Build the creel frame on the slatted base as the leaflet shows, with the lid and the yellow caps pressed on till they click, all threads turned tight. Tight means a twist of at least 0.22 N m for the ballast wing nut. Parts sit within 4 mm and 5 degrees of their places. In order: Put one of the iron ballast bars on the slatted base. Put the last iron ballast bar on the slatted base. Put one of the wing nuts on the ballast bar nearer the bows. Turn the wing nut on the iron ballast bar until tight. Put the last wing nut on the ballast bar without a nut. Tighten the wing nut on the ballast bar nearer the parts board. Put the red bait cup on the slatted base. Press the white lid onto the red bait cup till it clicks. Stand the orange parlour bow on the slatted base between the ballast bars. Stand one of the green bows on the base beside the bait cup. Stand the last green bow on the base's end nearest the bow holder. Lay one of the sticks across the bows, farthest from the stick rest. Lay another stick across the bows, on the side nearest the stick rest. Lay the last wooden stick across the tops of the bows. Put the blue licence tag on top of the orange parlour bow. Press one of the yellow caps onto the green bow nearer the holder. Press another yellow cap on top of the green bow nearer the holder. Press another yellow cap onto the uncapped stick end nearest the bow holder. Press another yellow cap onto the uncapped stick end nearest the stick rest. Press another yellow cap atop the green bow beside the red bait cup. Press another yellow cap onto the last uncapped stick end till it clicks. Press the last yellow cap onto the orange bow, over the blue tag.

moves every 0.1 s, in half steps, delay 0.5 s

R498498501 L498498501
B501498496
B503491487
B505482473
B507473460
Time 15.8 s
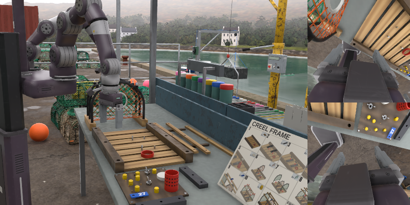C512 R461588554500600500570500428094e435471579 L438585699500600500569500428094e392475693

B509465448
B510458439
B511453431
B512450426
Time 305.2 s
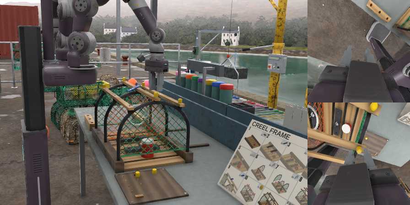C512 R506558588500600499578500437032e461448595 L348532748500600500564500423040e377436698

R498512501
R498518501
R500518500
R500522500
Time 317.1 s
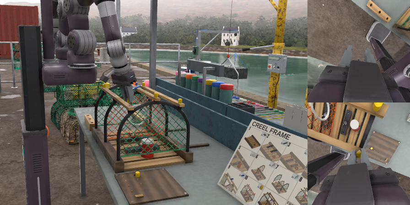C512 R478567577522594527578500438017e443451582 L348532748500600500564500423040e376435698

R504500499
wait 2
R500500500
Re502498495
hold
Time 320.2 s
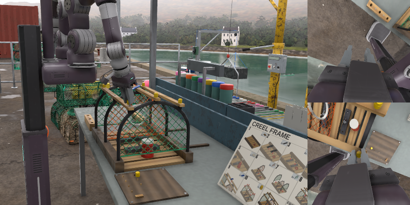C512 R478569577522594527578500438017e445452580 L348533748500600500564500423040e376435698

R504504501
R504504499
R503504497
R503504497
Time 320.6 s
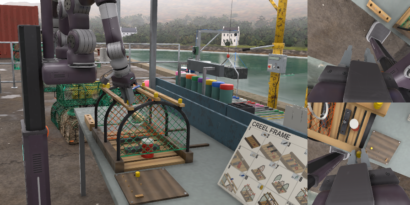C512 R478569577522594527578500438017e445452580 L348533748500600500564500423040e376435698

hold
R500504500
R498504501
R496504501
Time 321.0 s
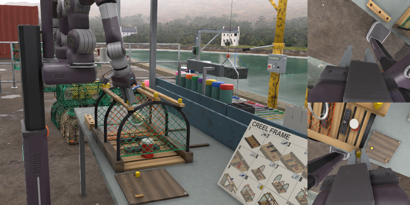C512 R478569577521594527578500438017e446452580 L348533748500600500564500423040e376435698

R497504503
R497504503
R497504503
R499504503
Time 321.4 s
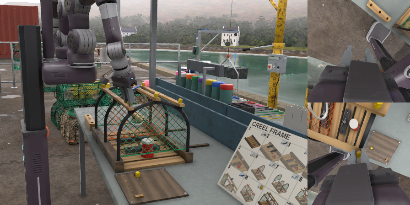C512 R478569576522594527578500438017e445452580 L348533748500600500564500423040e376435698

R501504502
R504504501
hold
R506504500
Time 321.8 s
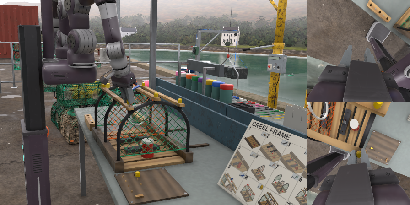C512 R478569577522594527578500438017e445452580 L348533748500600500564500423040e376435698

R509504501
R509504501
R506504498
R499500498
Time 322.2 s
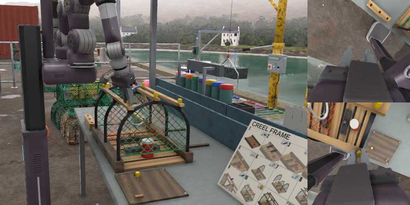C512 R478569577522594527578500438017e445452580 L348533748500600500564500423040e376435698

R497500499
R498502501
R500504500
R500506500
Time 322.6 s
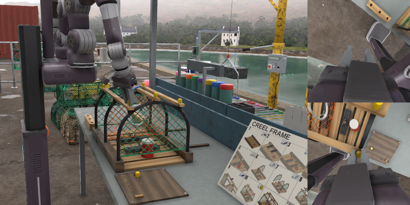C512 R479570577521594527578500438017e446452580 L348533748500600500564500423040e376435698

hold
R500504500
hold
R500502500
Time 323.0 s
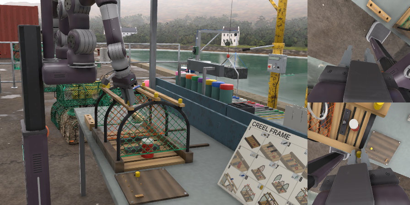C512 R479570577521594527578500438017e446453580 L348532748500600500564500423040e376435698

R500504500
hold
R502506499
R502506499
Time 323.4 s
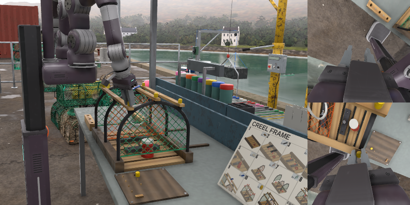C512 R479571577521594527578500438017e446453579 L348532748500600500564500423040e376435698

hold
R500504500
hold
hold
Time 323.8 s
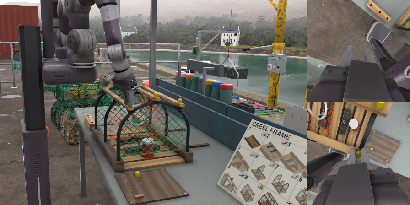C512 R479571577522594527578500438017e446454579 L348533748500600500564500423040e376435698

R502500499
hold
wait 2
R500500500
hold
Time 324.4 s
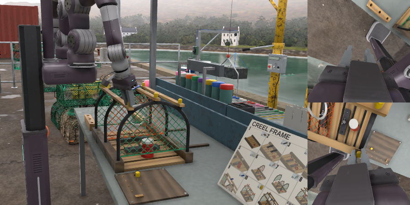C512 R479571577522594527578500438017e446454579 L348533748500600500564500423040e376435698

R498502501
R496504499
R496508499e505506490
R497512499500500500500e509506489
Re507508491
R498510501
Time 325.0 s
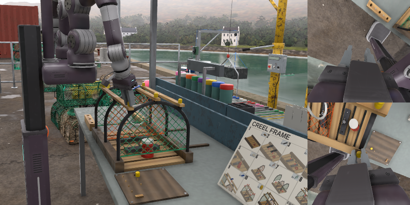C512 R479571577521594527578500438017e446454579 L348532748500600500564500423040e376435698

R498504501
R497498499
R497496499
R499494498500500500515
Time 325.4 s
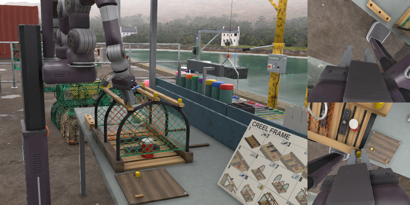C512 R478571577523594527578499438017e447454578 L348533748500600500564500423040e376434699

hold
hold
hold
hold
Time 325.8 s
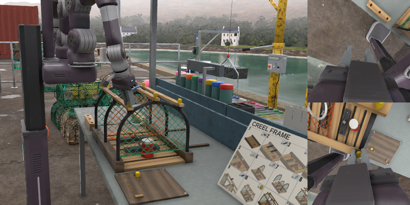C512 R478572577522594527578500438017e447453579 L348533748500600500564500423040e376434699

hold
hold
hold
hold
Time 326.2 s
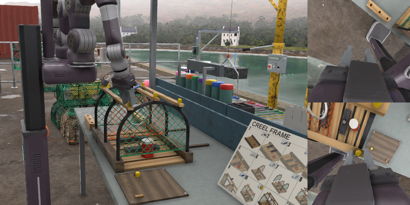C512 R478571577522594527578500438032e447453579 L348532748500600500564500423040e376434699

hold
hold
R501480502
R503460497500498500504
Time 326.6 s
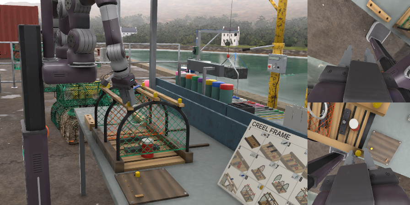C512 R478571577522594527578500438032e447453579 L348532748500600500564500423040e376434699

R514452478500492500500
R527460455499486503500
R540490431499476503500e541504452 Le500502500
R546526420497470503500
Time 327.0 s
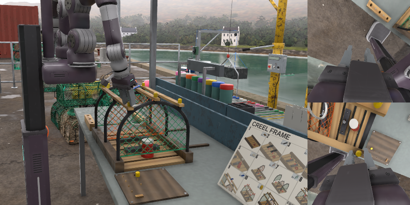C512 R478571577522594527578500438032e447453579 L348532748500600500564500423040e376434699

R533570442497468503500
R515604471496468501500
R505618490494468500500
R500618494494468500500
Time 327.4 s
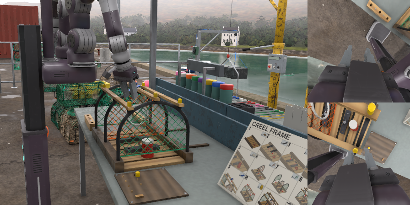C512 R481562572520594527581499442036e446447579 L348533748500600500564500423040e376434699

R500618494494468500500
R501620491493468498500
R501620491493468498500
R501616491494468500500
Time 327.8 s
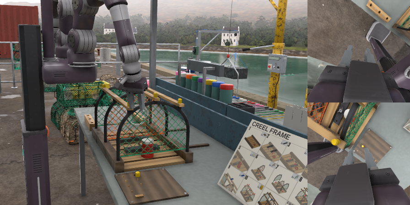C512 R487575560511595530593501462036e458459565 L348532747500600500564500423040e376435699

R502606493494470500500
R502590495495476498500e521582493
R499568498495482498500 Le501502497
R499544498496488499500
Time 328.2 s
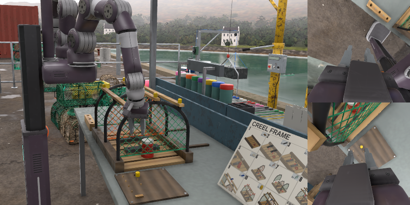C512 R488600558504596528599501485036e468481558 L348532748500600500564500423040e376435699

R501520497497494499500
R498508501499498498500
hold
hold
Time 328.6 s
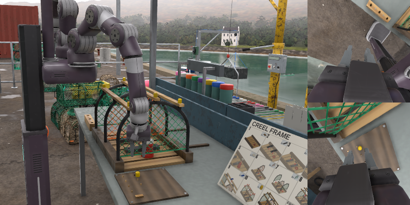C512 R489623556497597526600501507036e474502555 L348532747500600500564500423040e376435698

hold
hold
R499498503
R497498503
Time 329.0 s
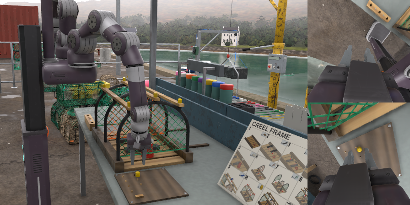C512 R489629555496597524599500513036e475507555 L348532747500600500564500423040e376435698

hold
hold
hold
R502518499
R502536499
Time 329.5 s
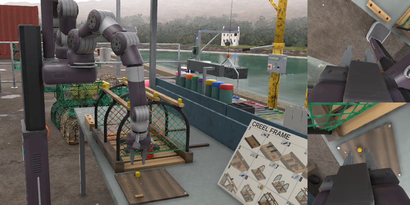C512 R488629555497597524599500513036e475507555 L348532747500600500564500423040e376435698

R503548501
R502546499
R500536500
R500522500
R499510503
